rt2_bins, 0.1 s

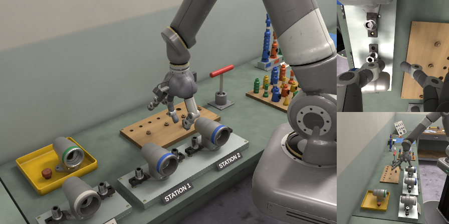R 476 -150 949, 1 0 -100, 92 -40 1, 32, tips 0 -29 175, 30 122 159, 0 26 178, -30 123 159. Camera 28 748 1567, 42 -76 -50, -89 -46 -5

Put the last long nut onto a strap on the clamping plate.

0 138 116 128 128 129 126 201 128 128 128 128 128 128 128 128 128 128 128 128
